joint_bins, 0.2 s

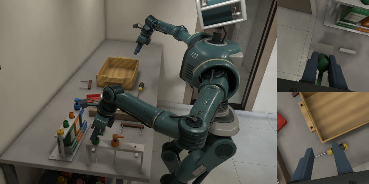R joints 81 75 -59 125 -99 98 58, 417 -334 275, 37 -8 -93, -21 -98 0, 35. L joints 68 71 -68 106 -108 76 34, 498 369 155, 36 0 -93, 0 -100 -1, 19. Torso joints 393. Base. Camera 279 1076 748, 7 -88 -47, -99 -11 6

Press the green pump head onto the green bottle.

128 128 128 128 128 128 128 81 134 128 132 129 132 136 127 0 128 128 128 128
